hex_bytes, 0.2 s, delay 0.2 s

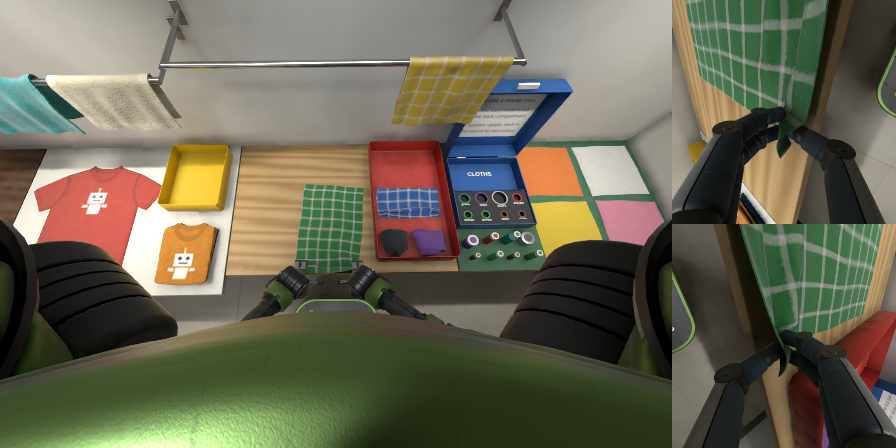R 76 983 211, -1 76 65, 0 -65 76, 0, tips 0 -6 145, 12 4 148, -12 4 147. L -125 984 210, 0 76 65, 0 65 -76, 0, tips 0 3 142, 12 -6 145, -12 -7 145. Base. Head 0 69. Camera 1016, 0 93 36, 100 0 0

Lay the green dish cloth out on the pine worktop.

80E7BD7CC800800800FFF8008008008008008008008008007F68048027F1800800FFF800800800800800800800800800800800800800800
